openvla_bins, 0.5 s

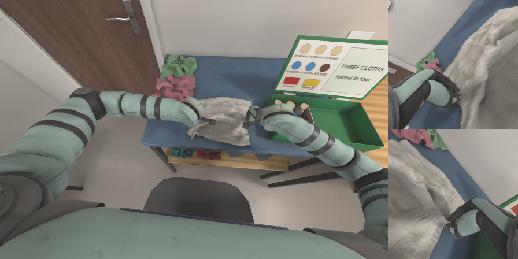R 243 -37 582, 2 47 89, 8 -88 46, 0, tips 13 35 103, 17 47 105, 4 47 104. L 6 -54 593, 1 48 88, -7 88 -47, 0, tips 13 -35 103, 18 -46 105, 4 -42 103. Base. Head 6 54. Camera 1340, -1 -47 -88

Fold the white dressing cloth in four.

131 107 94 128 131 135 0 128 129 127 128 128 128 128 128 128 126 105 96 131 134 135 0 128 128 128 128 128 128 128 128 128 128 128 128 128 128
